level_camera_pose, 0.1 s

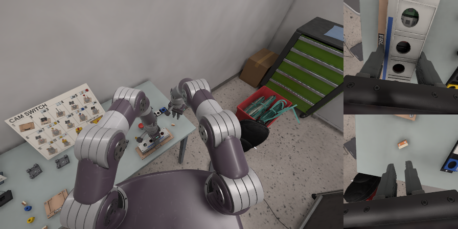R 30 808 542, 0 100 1, -88 0 47, 20. L -110 850 397, 0 100 0, -61 0 79, 58. Base. Camera 898, 0 82 57, 100 0 0
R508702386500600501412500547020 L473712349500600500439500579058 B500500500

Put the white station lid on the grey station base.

R508702385 L473712349500600500439500579070
